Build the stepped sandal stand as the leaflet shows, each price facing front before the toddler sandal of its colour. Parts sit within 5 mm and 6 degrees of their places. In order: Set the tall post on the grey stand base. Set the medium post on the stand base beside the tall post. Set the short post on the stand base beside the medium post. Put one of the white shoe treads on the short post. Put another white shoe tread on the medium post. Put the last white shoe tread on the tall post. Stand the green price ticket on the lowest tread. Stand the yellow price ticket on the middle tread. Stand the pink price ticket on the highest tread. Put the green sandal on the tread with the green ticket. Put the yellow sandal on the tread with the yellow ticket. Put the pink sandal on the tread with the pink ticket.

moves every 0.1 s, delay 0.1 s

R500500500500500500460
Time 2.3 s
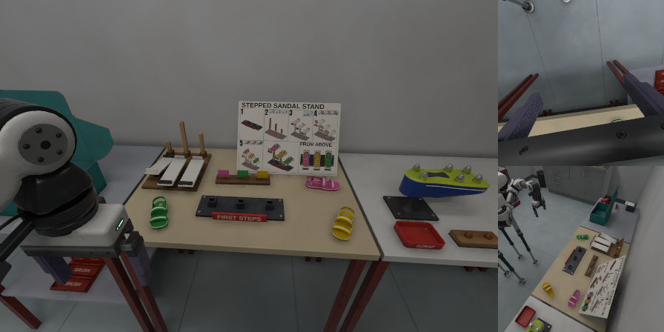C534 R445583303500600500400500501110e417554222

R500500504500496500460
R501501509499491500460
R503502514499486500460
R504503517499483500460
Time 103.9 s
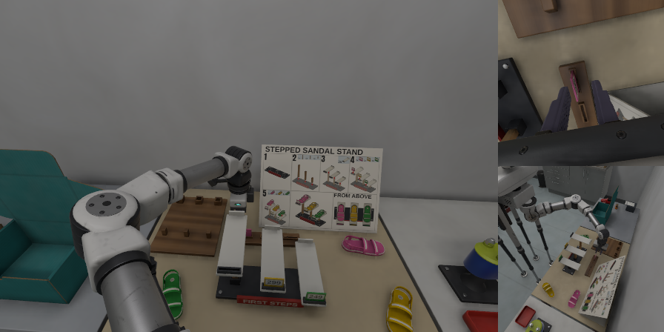C534 R491647393500600500504500600030e443571318

R511524490500501500500
R507523493
R503518497
R500511500
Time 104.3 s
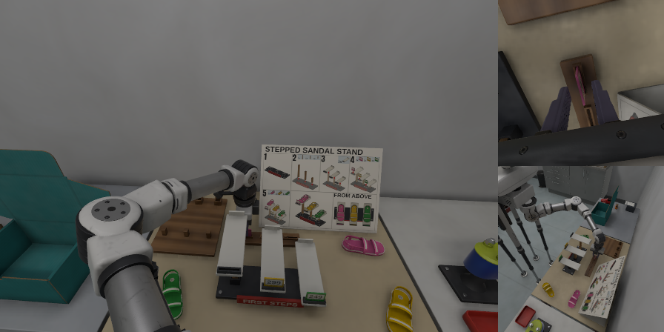C534 R495656389500600500505500600030e443575318

R500505500
R500501500
hold
R500499500500500500470
hold
R500500500
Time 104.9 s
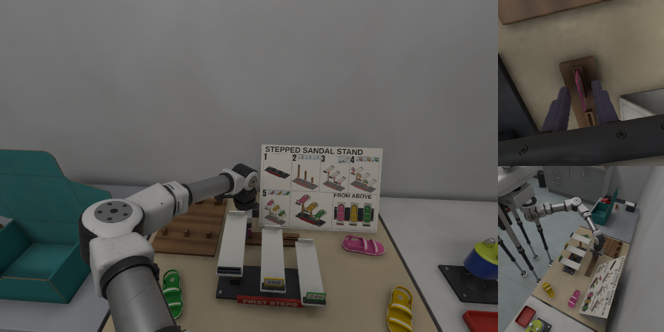C534 R495658389500600500505500600030e443576318

hold
hold
hold
hold
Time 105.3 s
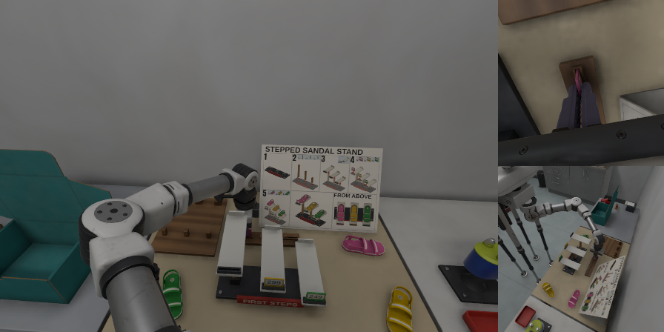C534 R495658389500600500505500600002e443576318

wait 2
R500495500
R500487500
R500481506
R500479513
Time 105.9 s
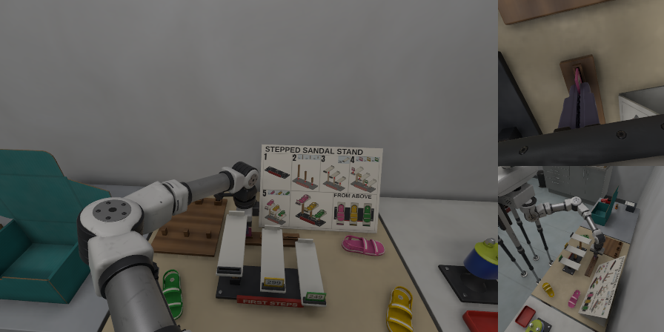C534 R495656389500600500505500600002e443575318

R500474516500502501500
R500468515500506501500
R500468510500511501500
R500474504500516501500
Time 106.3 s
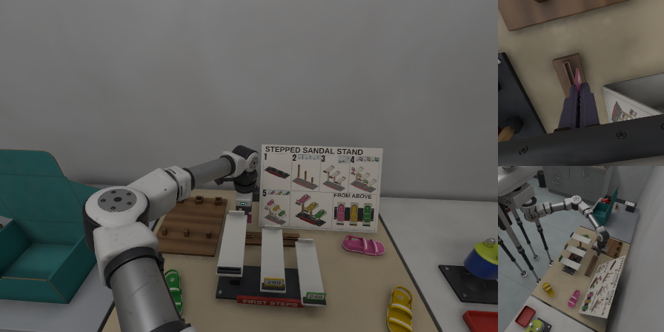C534 R495645395499600500509500600002e447570320

R500478501500519501500
R500478501501519501500
R500478500501519501500
R499479500500519501500
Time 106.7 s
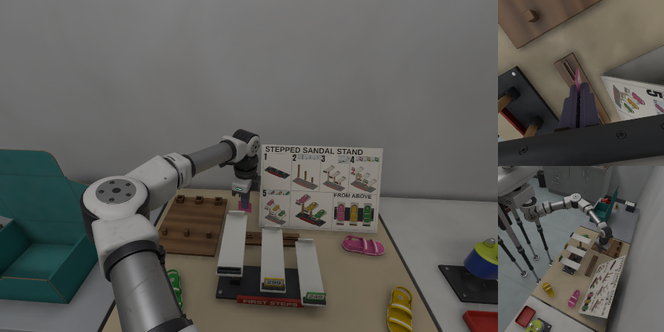C534 R495634396498600501534500594002e448566320

R499479501500519501500
R500479500501519501500
R500478500501519501500
R500478500501519501500
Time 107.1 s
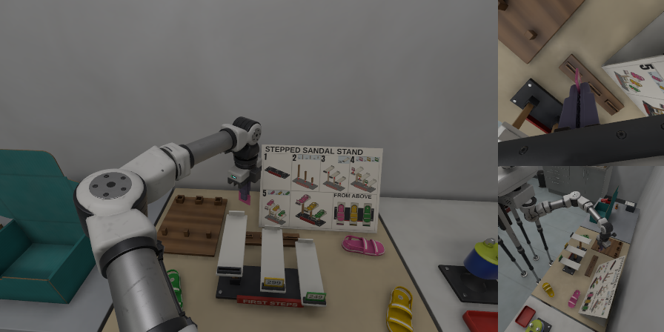C534 R495624396497600502560500580002e448562319

R499479500500519500500
R499479499501520500500
R499479497501519501500
R500479494501519501500
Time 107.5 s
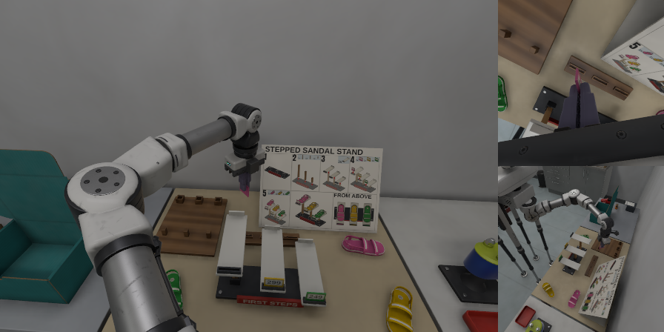C534 R495615396497600504580500559002e447558317

R499481491501519500500
R498483488501519500500
R497486485501519500500
R498488482501519500500
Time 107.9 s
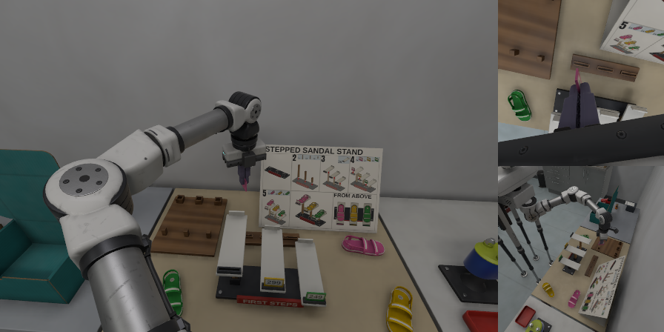C534 R494607392498600507594500534002e444554314

R498491481501519500500e485501487
R498494480501519500500
R497497479501519500500
R497498479501519500500
